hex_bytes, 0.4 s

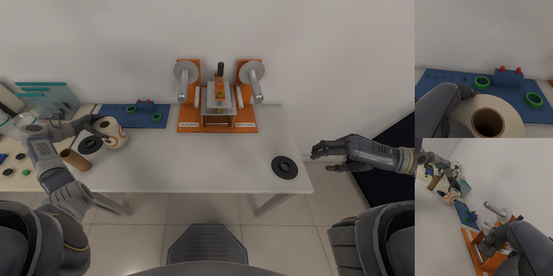R 338 407 208, -41 88 24, -77 -47 44, 49, tips 15 15 125, 24 79 126, 6 79 125, -10 40 66, -21 39 59. L -466 564 463, 69 70 18, 25 1 -97, 96, tips 15 9 122, 21 -108 123, 4 -99 126, -13 -98 122, -28 -96 106. Base. Head 0 54. Camera 670, 0 81 58, 100 0 0

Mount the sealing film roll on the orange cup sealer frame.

7FF8078048008008007DF8008008008008008008008008008008008008008008009278136CB82A7F48371B88008008007FB8028028008008007FF81B80A800800800800800800800800
